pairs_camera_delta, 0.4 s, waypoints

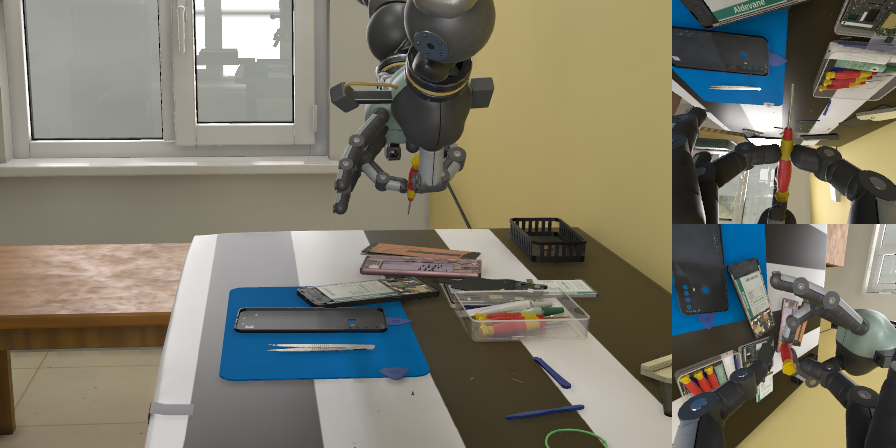R 86 -68 1043, -4 46 89, -11 -88 45, 30, tips 0 -25 145, 23 101 131, 0 23 147, -23 101 131. L 83 -37 1098, 3 85 -53, 100 -1 5, 6, tips 0 14 129, 23 -78 145, 0 -10 130, -23 -78 145. Base. Camera 1051, 0 -97 -22

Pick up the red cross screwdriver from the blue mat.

R: position x=+1 y=+8 z=+24 rotation rx=+0.0 ry=-0.3 rz=-0.3 grip=-14 thumb thumb_x=+0 thumb_y=+5 thumb_z=-1 index index_x=+0 index_y=+2 index_z=-1 middle middle_x=+0 middle_y=-6 middle_z=-1 ring ring_x=+0 ring_y=+2 ring_z=-2 | L: position x=+0 y=+0 z=+0 rotation rx=+0.6 ry=-0.1 rz=+0.2 grip=-6 thumb thumb_x=+0 thumb_y=-5 thumb_z=-3 index index_x=+0 index_y=+0 index_z=+0 middle middle_x=+0 middle_y=+10 middle_z=-5 ring ring_x=+0 ring_y=-1 ring_z=+0 | base forward=+0 left=+0 turn_left=-0.1
